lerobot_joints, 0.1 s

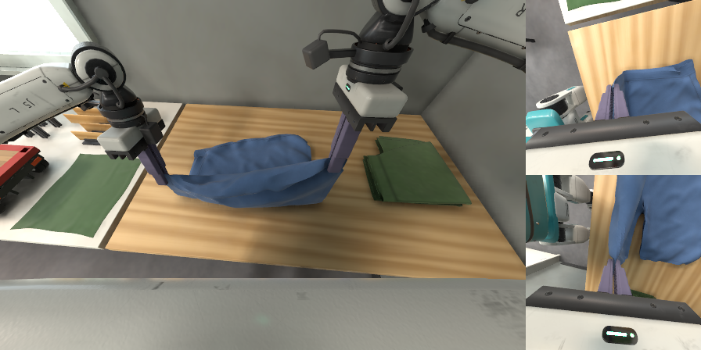R joints 100 39 -83 110 -69 103 -14, 368 -148 1038, -16 0 -99, 99 -4 -16, 4. L joints 76 54 -72 107 -88 105 138, 399 264 938, -18 1 -98, 98 -8 -18, 5. Torso joints 366. Base. Head 0 55. Camera 142 0 1324, 57 0 -82, 0 -100 0
{"right_j1.pos": 100.0, "right_j2.pos": 39.4, "right_j3.pos": -82.7, "right_j4.pos": 109.7, "right_j5.pos": -69.2, "right_j6.pos": 102.7, "right_j7.pos": -13.8, "right_grip.pos": 3, "left_j1.pos": 76.3, "left_j2.pos": 54.1, "left_j3.pos": -72.2, "left_j4.pos": 106.9, "left_j5.pos": -87.8, "left_j6.pos": 105.2, "left_j7.pos": 137.9, "left_grip.pos": 4, "t1.pos": 366.3, "forward.pos": 0.0, "left.pos": 0.0, "turn_left.pos": 0.0, "pan.pos": 0.0, "tilt.pos": 55.1}

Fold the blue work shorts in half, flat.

{"right_j1.pos": 101.5, "right_j2.pos": 38.1, "right_j3.pos": -84.7, "right_j4.pos": 105.2, "right_j5.pos": -71.4, "right_j6.pos": 101.8, "right_j7.pos": -18.4, "right_grip.pos": 0, "left_j1.pos": 79.6, "left_j2.pos": 52.5, "left_j3.pos": -75.5, "left_j4.pos": 103.6, "left_j5.pos": -87.4, "left_j6.pos": 104.0, "left_j7.pos": 137.2, "left_grip.pos": 0, "t1.pos": 365.6, "forward.pos": 0.0, "left.pos": 0.0, "turn_left.pos": 0.0, "pan.pos": 0.0, "tilt.pos": 55.0}
